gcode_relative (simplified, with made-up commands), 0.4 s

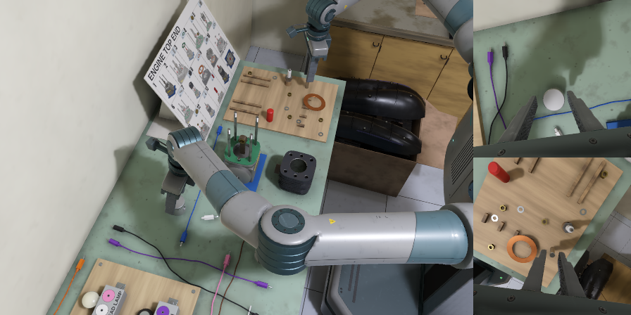R 538 -358 889, 0 0 -100, 39 -92 0, 24. L 796 210 877, 19 5 -98, -2 -100 -6, 62. Base. Camera 466 737 1924, 16 -55 -82, -96 -29 0

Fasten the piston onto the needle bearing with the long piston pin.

T2 G91 G1 X1.3 Y-0.5 Z2.8 A-1.3 B6.7 C-4.0 S62.2
